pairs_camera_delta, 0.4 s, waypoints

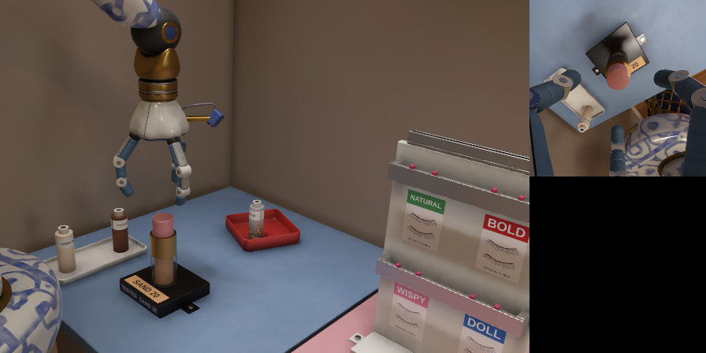R -171 16 896, -4 93 36, -31 33 -89, 90, tips 0 -53 146, 46 26 147, -46 26 147. Base. Camera 543, 4 -93 -35

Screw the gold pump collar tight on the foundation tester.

done
